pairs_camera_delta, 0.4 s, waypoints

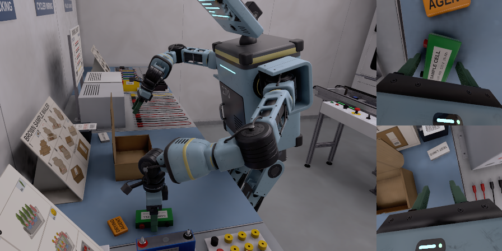R -275 -82 1355, -51 83 24, -24 -40 88, 50. L -115 303 869, -5 92 39, -16 -39 91, 87. Base. Camera 647, 5 -91 -40

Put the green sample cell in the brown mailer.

R: position x=+0 y=+1 z=+0 | L: position x=+0 y=+0 z=+0 rotation rx=+0.0 ry=-0.8 rz=-0.4 grip=-14 | base forward=+0 left=+0 turn_left=+0.0
